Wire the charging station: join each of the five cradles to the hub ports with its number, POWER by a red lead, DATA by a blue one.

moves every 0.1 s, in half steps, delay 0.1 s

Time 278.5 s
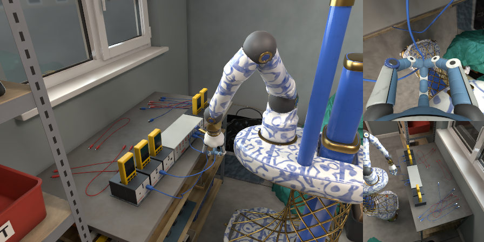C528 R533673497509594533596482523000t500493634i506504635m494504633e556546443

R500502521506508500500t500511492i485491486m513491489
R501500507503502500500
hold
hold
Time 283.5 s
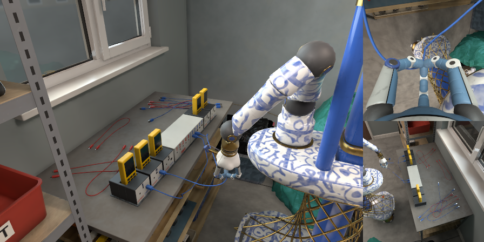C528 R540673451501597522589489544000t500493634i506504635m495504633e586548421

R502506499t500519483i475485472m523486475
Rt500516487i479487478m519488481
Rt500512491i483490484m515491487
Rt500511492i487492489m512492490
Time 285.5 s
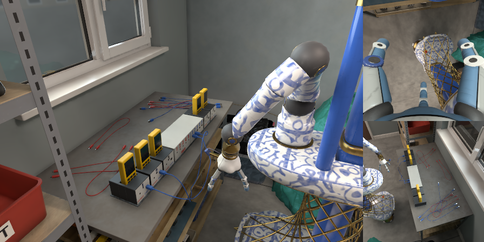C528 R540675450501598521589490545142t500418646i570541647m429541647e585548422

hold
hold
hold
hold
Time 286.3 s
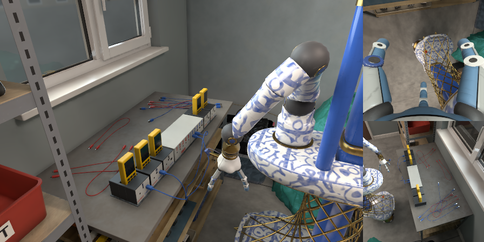C528 R540675450501598521589490545142t500419647i569540647m430541647e585548422

Rt500509502i480488505m513492504
Rt500509502i480488504m513492503
Rt500507501i480488501m509495501
Rt500507501i480488500m507496500
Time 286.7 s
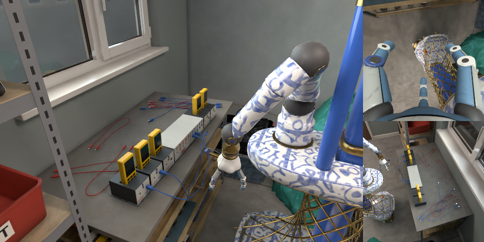C528 R540675450501598521589490545108t500430649i545526652m445532651e585548422

Rt500507500i480488498m507496499
Rt500507499i480489496m506496499
Rt500508499i481489495m506496499
Rt500510498i481489493m506497498
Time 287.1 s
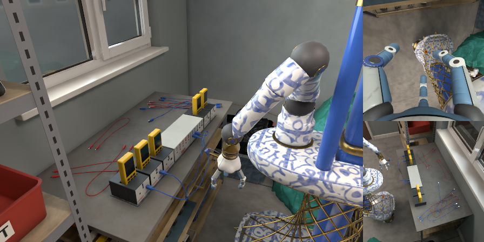C528 R540675450501598521589490545077t500439649i521512649m453527650e585548422

Rt500510498i482490491m506497498
Ri483490490m506497498
Ri484491488m504498498
Ri485491487
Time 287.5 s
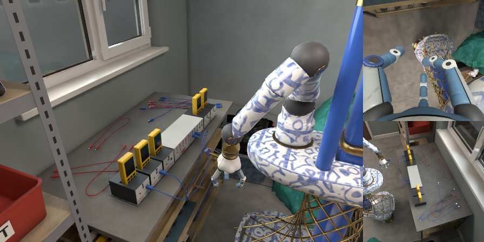C528 R540675450501598521589490545049t500449647i500500638m460523647e585548422

R498498504500498500500i486492486
R490492522501490502500i487493485
R481484545503480503500i491495487
R471476570503468503500i494497489
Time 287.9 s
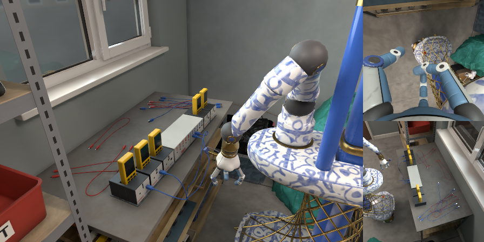C528 R538673455498598522585490551060t500449647i484491621m461523646e584546425

R461470586504460505500i497498491
R456466599505456506500i498499492
R455464604507454508500i499499492
R454464606505452509500t500505498i500500493
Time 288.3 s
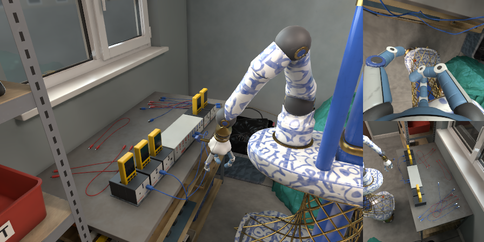C528 R529666476487597522565491576063t500449647i481489610m461523646e577538441

R452464607502452509500t500503498i500500493
R452466607501452510500i500500493
R454466606501452510500t500502498i500500493
R454466603499454508500i501500493e506482630
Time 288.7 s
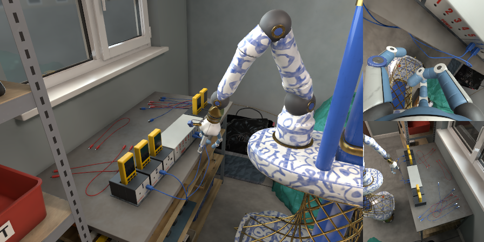C528 R518658499473595516534494594060t500453644i481489601m461523646e574530470

R455468602498456510500t500503498i501501494e511492614
R462472588498462510500t500503498e514498599
R469474574499468508500t500504498e514502580
R477480556500476506500t500504498
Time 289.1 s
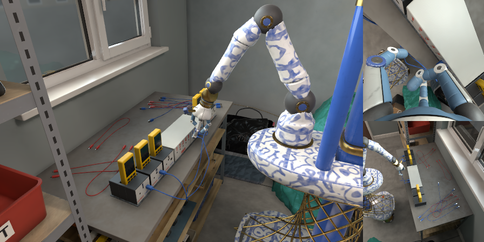C528 R510652517464593507506495600057t500457642i482490595m461523646e576529491

R483488541498482504500t500504498
R488492523t500503498
R495496510498498501500
R501500502
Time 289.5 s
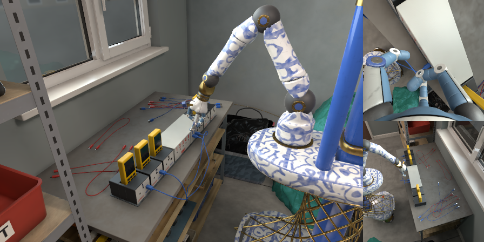C528 R507650523463593503498496600054t500461639i482490595m461523646e576530496

hold
hold
Rt500500501 B503499500
B509496500
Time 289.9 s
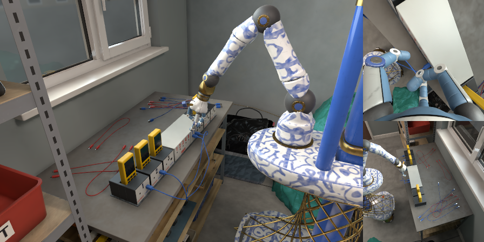C528 R507650523462593503498496600054t500461639i482490595m461523646e576530497

B517492500
B525489500
Rt500499500 B531487500
B536485500
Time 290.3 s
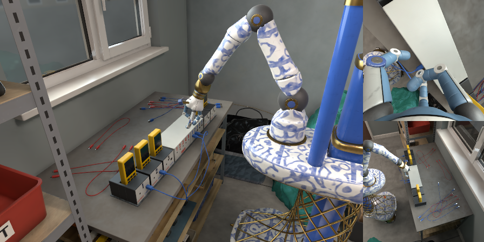C528 R500650532462593503498496600054t500461640i482490595m461523646e569530505

R500500500 B539483500
B541482500
B542482500
B541483500
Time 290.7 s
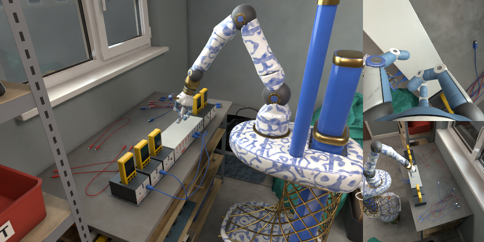C528 R488650547462593503498496600054t500461640i482490595m461523646e557530520

B538484500
B533485500
B528488500
B522491500
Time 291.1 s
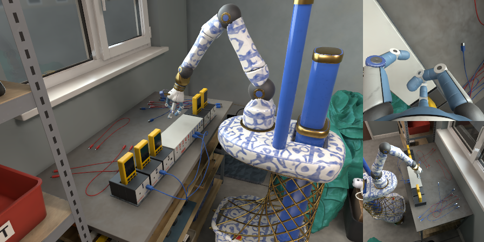C528 R478650560462593503498496600054t500461640i482490595m461523646e547530533

B515494501
hold
hold
hold
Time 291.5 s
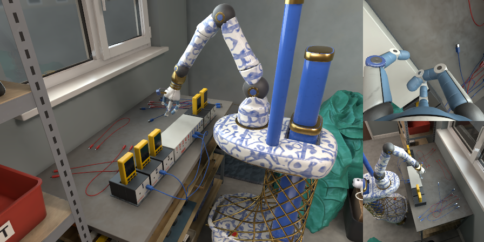C528 R475650563462593503498496600054t500461640i482490595m461523646e544530536

hold
hold
hold
R491508523500490503500
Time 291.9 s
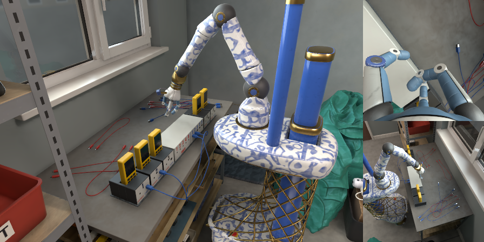C528 R475650562462593503498496600054t500461640i482490595m461523646e545530536

R479518549501478504500
R467526578501468507500
R457530595499460508500
R452534607501454510500
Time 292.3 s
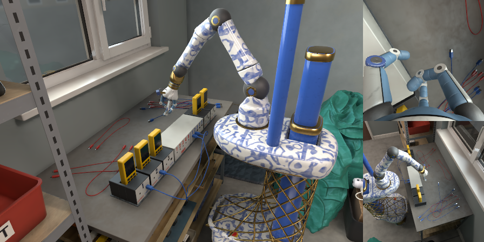C528 R469655577460591494475495597054t500461640i482490595m461523646e541539553

R450538611499452511500
R449538612498452513500
R450538611498452510500
R459534596498460510500
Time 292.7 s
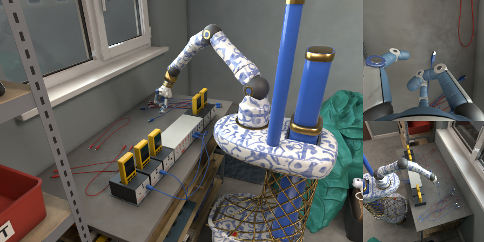C528 R458664601459588478442494582054t500461640i482490595m461523646e535561574

R467526576499468508500
R476518555500478506500
R482514537500484503500
R490508519500492503500
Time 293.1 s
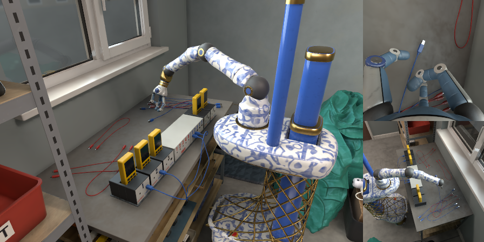C528 R452668614461587468428493569054t500461640i482490595m461523646e530581582

hold
hold
hold
Rm508495500
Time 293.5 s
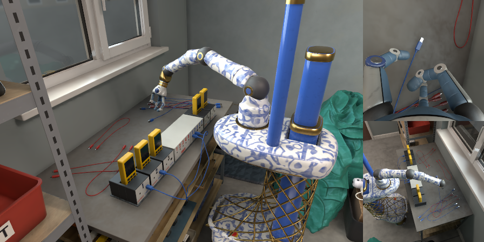C528 R452668614461586468428492569054t500461640i482490595m461523646e530583582

Rm508495503
Rm508495503
Rm508495503
Rm511494500
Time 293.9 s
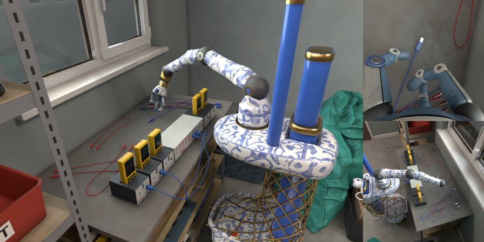C528 R452668614461586468428492569048t500461640i482490595m469517649e530583582

Rm513493499
Rm514492498
Rm513492497
Rm513492496
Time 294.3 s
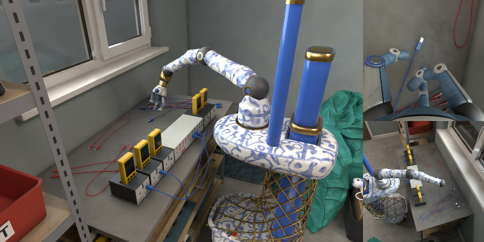C528 R452668614461586468428492569036t500461640i482490595m485509648e530583582

Rt500500501m512493496
hold
Rt500499501
R499502498
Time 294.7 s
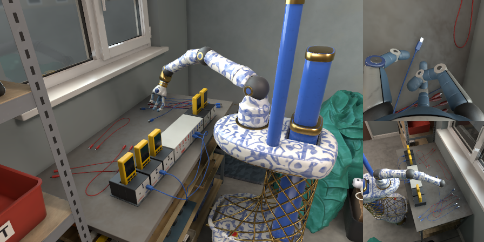C528 R452668614461586468428492569027t500460641i482490595m496502644e530583582

R491514489500498500500t500499501
R482526479
R475536474500498500500
R476540476
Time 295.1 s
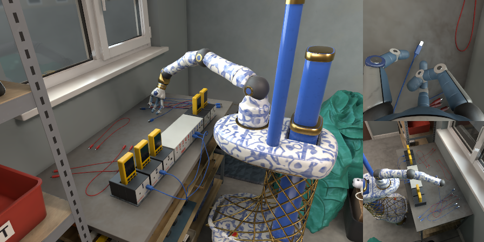C528 R449673611461586468427492568028t500459642i482490595m497502644e528586581

R484538482
R493530492
R500524497
R500518500
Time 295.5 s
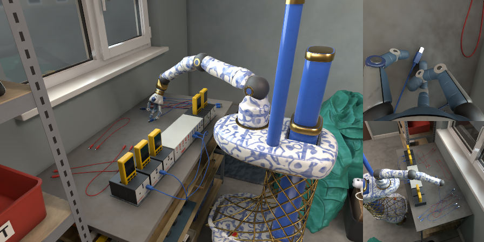C528 R446681608461586467427492567028t500459642i482490595m497502644e526591581

R500512500
R500508500
R500504500
R500502500t500500499
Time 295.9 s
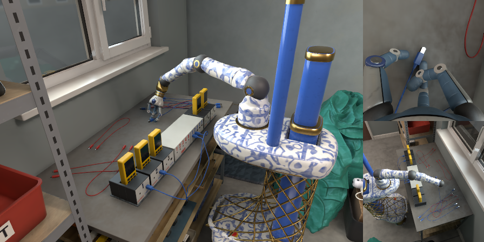C528 R446683608461586467427492567028t500459642i482490595m497502644e525592581

Rt500502498
hold
Rt500501499
R500498500501498502500m499501501
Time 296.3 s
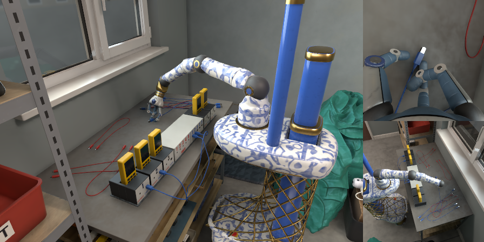C528 R446683608461586468427492567026t500461640i482490595m497502644e525592581

Rm498501501
R500498500
R500498500502500499500m499500500
hold
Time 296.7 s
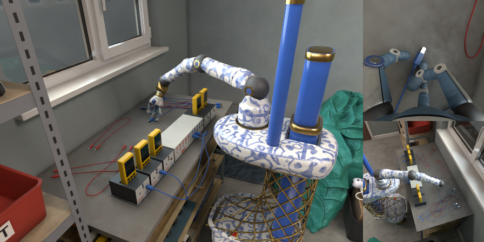C528 R446683608461586468426492567027t500461640i482490595m496502644e525592581

hold
Rm501500500
hold
Rt500503500
Rt500520500
Rt500514504
Rt500514503
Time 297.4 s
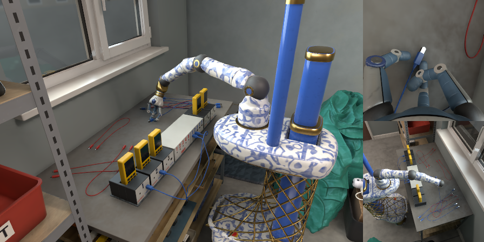C528 R446683608461587468426492567020t500472641i482490595m496502644e525592581

Rt500516500
Rt500519497
Rt500523492m499498499
Rt500525487m499492497
